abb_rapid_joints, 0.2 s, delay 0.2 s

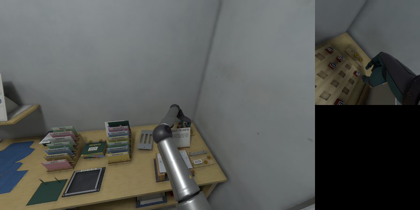R joints -17 75 -58 47 20 68 64, 705 -150 105, -16 -2 -99, 19 -98 -1, 10, tips 15 29 124, 15 65 126, 7 43 74, -10 40 66, -21 39 59. Torso joints 658. Base. Camera 33 148 785, 84 -6 -54, -7 -100 0
MoveAbsJ [-16.6,75.1,-58.4,47.2,19.5,67.9,64.1], vmax, fine, tool0;
g_MoveTo 10.1;
Set_thumb [14.7,28.8,124.3];
Set_index [15.1,64.5,125.8];
Set_middle [6.5,43.2,73.7];
Set_ring [-9.6,40.3,65.7];
Set_little [-21.3,39.2,59.4];
Set_torso [657.9];
Set_base [0.0,0.0,0.0];

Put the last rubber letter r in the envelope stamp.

MoveAbsJ [-14.6,80.9,-57.7,44.4,20.2,69.2,71.2], vmax, fine, tool0;
g_MoveTo 10.2;
Set_thumb [14.5,28.5,124.4];
Set_index [15.0,64.3,125.8];
Set_middle [6.4,43.3,74.1];
Set_ring [-9.7,40.3,65.8];
Set_little [-21.3,38.6,59.9];
Set_base [-0.1,0.0,0.0];
